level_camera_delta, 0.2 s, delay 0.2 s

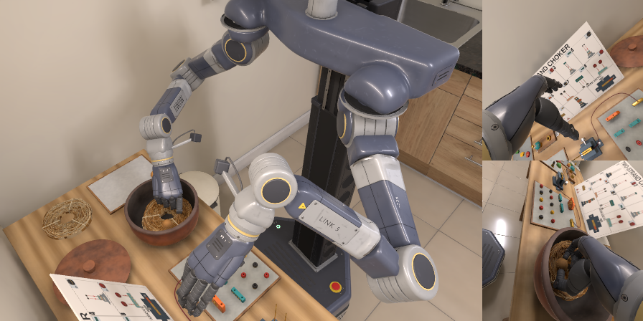R -196 869 678, 0 100 0, 26 0 -97, 13, tips 17 27 107, 17 65 108, 6 45 63, -10 42 56, -22 41 51. L -60 638 330, 0 100 0, 81 0 58, 96, tips 15 12 123, 21 -106 124, 4 -106 125, -13 -107 122, -28 -104 102. Base. Camera 1713, -1 71 70, 100 1 0

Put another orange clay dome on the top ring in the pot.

R499504500500500500487t500503498i501494497m500499500r500501500l501499501 L500500500500500500500
